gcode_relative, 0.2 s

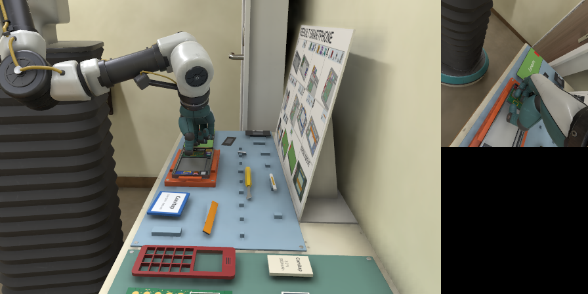R 392 -337 838, -2 -17 -99, 12 98 -17, 8, tips 17 30 107, 18 62 105, 6 44 74, -10 40 66, -21 39 60. Base. Camera 361 -1104 1132, 12 93 -34, 99 -13 0

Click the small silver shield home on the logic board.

G91 G1 X-0.2 Y0.4 Z-3.0 A0.0 B0.0 C0.0 S8.7
